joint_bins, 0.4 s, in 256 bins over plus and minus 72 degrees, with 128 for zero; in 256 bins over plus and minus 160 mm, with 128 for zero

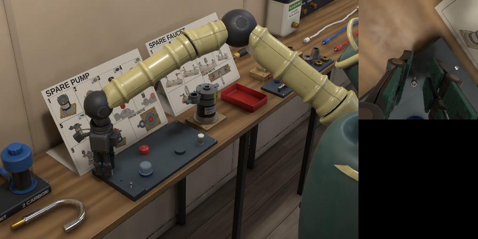R joints 124 2 50 79 -45 -67 35, 803 133 912, 0 0 -100, 33 -94 0, 26. Torso joints 485. Camera 28 1120 1910, 38 -74 -55, -89 -46 0

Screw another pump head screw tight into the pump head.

128 128 128 128 128 128 128 17 128
